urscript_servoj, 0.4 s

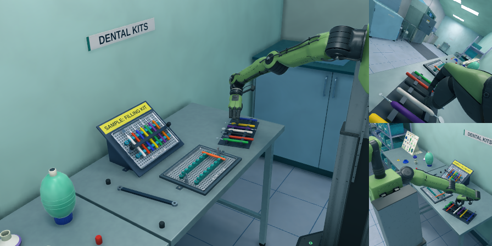R joints -51 53 18 88 44, -21 -607 72, 21 10 -97, 94 24 23, 6, tips 15 31 125, 16 61 125, 7 44 74, -10 40 66. Torso joints 847. Base. Camera 1543 0 917, -77 -45 -45, -49 87 -4
servoj([-0.8826, 0.9317, 0.3146, 1.5385, 0.7747])
rq_move(238)
set_thumb([0.015, 0.031, 0.125])
set_index([0.016, 0.061, 0.125])
set_middle([0.007, 0.044, 0.074])
set_ring([-0.010, 0.040, 0.066])
set_torso([0.847])
set_base([0.000, 0.000, 0.0000])

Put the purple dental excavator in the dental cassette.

servoj([-0.8815, 0.9322, 0.3141, 1.5391, 0.7759])
rq_move(237)
set_base([-0.001, 0.000, -0.0678])
